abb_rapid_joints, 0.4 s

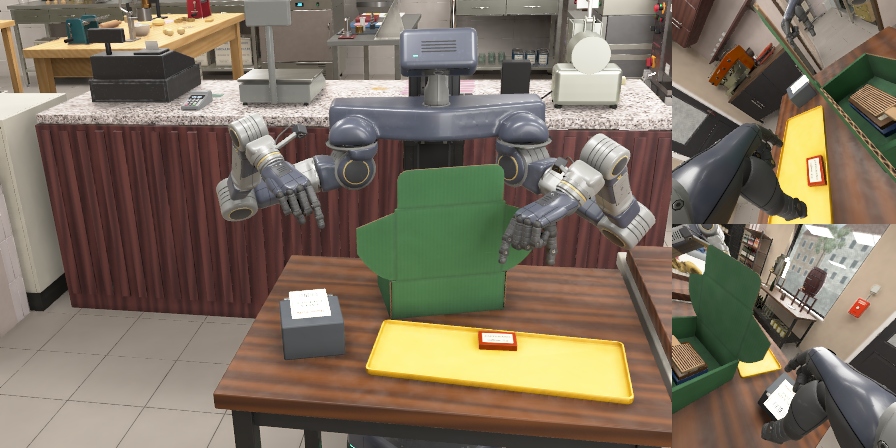R joints 76 80 -43 100 108 -87 -2, 428 -279 211, 9 31 -94, 82 52 25, 55, tips 15 -1 124, 15 95 126, 6 43 74, -10 40 66, -21 39 60. L joints 38 79 -42 80 93 -93 -36, 534 148 173, 14 -13 -98, -29 94 -17, 59, tips 15 3 124, 15 -97 125, 6 -44 74, -10 -40 66, -22 -39 60. Torso joints 398. Base. Camera 1811 -98 775, -92 -8 -38, -8 100 -4
T_ROB_R: MoveAbsJ [76.2,80.3,-43.2,100.4,107.5,-87.4,-2.3], vmax, fine, tool0;
T_ROB_R: g_MoveTo 55.3;
T_ROB_R: Set_thumb [15.1,-1.3,124.4];
T_ROB_R: Set_index [15.2,94.5,125.5];
T_ROB_R: Set_middle [5.9,43.4,73.9];
T_ROB_R: Set_ring [-9.8,40.2,66.0];
T_ROB_R: Set_little [-21.5,38.8,59.7];
T_ROB_L: MoveAbsJ [38.2,79.5,-42.4,79.9,93.0,-92.9,-35.5], vmax, fine, tool0;
T_ROB_L: g_MoveTo 58.6;
T_ROB_L: Set_thumb [15.0,3.4,124.4];
T_ROB_L: Set_index [15.1,-96.8,125.5];
T_ROB_L: Set_middle [6.3,-43.5,74.3];
T_ROB_L: Set_ring [-9.9,-40.2,65.7];
T_ROB_L: Set_little [-21.6,-38.9,59.9];
Set_torso [397.9];
Set_base [0.0,0.0,0.0];

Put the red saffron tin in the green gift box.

T_ROB_R: MoveAbsJ [76.2,80.1,-43.3,100.6,107.5,-87.4,-2.4], vmax, fine, tool0;
T_ROB_R: g_MoveTo 55.6;
T_ROB_R: Set_thumb [15.2,-1.9,124.3];
T_ROB_R: Set_index [15.2,94.7,125.5];
T_ROB_R: Set_middle [6.0,43.3,74.0];
T_ROB_R: Set_ring [-9.9,40.2,65.8];
T_ROB_R: Set_little [-20.8,38.9,59.1];
T_ROB_L: MoveAbsJ [29.4,76.0,-50.0,71.7,88.7,-90.0,-54.6], vmax, fine, tool0;
T_ROB_L: g_MoveTo 59.1;
T_ROB_L: Set_thumb [15.1,3.9,124.5];
T_ROB_L: Set_index [15.4,-96.7,125.4];
T_ROB_L: Set_middle [6.3,-43.9,74.2];
T_ROB_L: Set_ring [-9.9,-40.2,65.2];
T_ROB_L: Set_little [-21.4,-38.9,59.9];
Set_torso [398.7];
